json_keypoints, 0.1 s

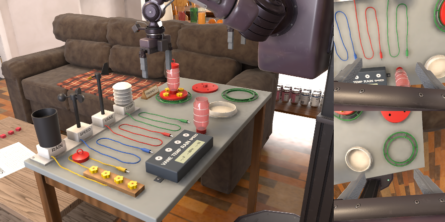R 398 -218 259, -1 0 -100, 5 -100 0, 99. L 472 199 233, 0 0 -100, 0 -100 0, 110. Base. Camera -325 987 577, 63 -66 -41, -73 -68 -4
{"right": {"points": [398.9, -217.5, 378.8, 395.3, -158.3, 258.8, 401.1, -276.9, 258.9]}, "left": {"points": [472.2, 198.9, 352.8, 472.0, 133.8, 232.8, 471.9, 263.8, 232.7]}, "base": [0.0, 0.0, 0.000]}

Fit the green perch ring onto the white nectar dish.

{"right": {"points": [410.2, -245.2, 337.1, 403.1, -206.5, 217.1, 415.8, -284.2, 217.1]}, "left": {"points": [472.2, 198.3, 352.8, 472.1, 133.2, 232.8, 472.0, 263.2, 232.7]}, "base": [0.0, 0.1, 0.000]}
